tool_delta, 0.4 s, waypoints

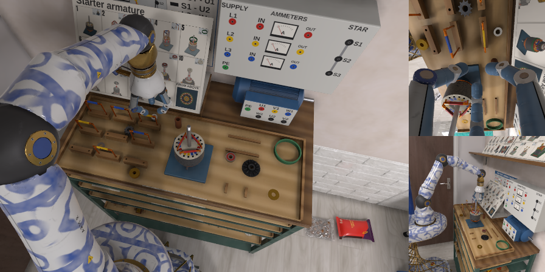R -123 630 440, 0 100 -2, 77 1 64, 30, tips 0 -23 146, 20 11 147, -20 12 147. Base. Camera 797, 4 87 48, 100 -4 0

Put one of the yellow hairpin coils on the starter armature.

R540497531499501430501t500500500i500500500m500500500 B500500500
